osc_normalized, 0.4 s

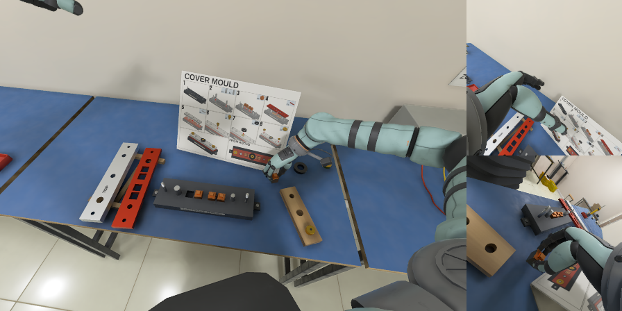R 426 -266 46, -1 3 -100, 0 100 3, 18, tips 13 23 104, 20 54 105, 5 53 105. L 461 98 511, 41 -75 -52, -86 -51 7, 81, tips 13 10 103, 18 -89 104, 3 -89 105. Base. Head -16 45. Camera 128 -23 580, 60 -19 -78, -27 -96 3

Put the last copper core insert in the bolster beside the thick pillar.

[-0.002, 0.002, 0.137, 0.000, 0.000, 0.000, 0.92, 0.000, 0.000, 0.000, 0.000, 0.000, 0.000, 0.000, 0.000, 0.000, 0.000, 0.000, 0.000, 0.000, 0.000, 0.000, -1.00, 0.000, 0.000, 0.000, 0.000, 0.000, 0.000, 0.000, 0.000, 0.000, 0.000, 0.000, 0.000, 0.000, 0.000]
